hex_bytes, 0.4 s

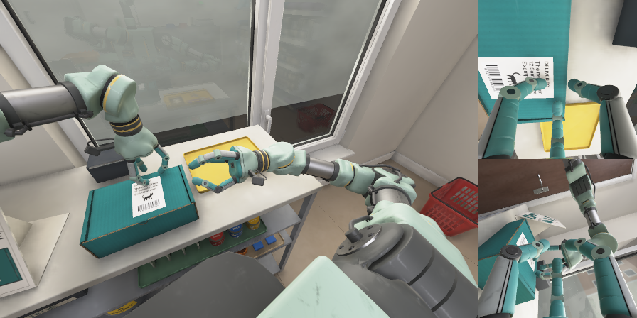R -98 295 304, -92 -16 -37, -15 -71 68, 30, tips 0 -23 147, 19 11 146, -20 12 146. L -255 369 370, -3 100 6, -82 -6 57, 40, tips 0 28 146, 25 -14 148, -24 -14 147. Base. Camera 1288, 0 65 76, 100 0 0

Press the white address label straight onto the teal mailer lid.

801805800800800800C9D8008008008008008008008008008FE758830866842800B718008008008007FD7F1800800800800800800
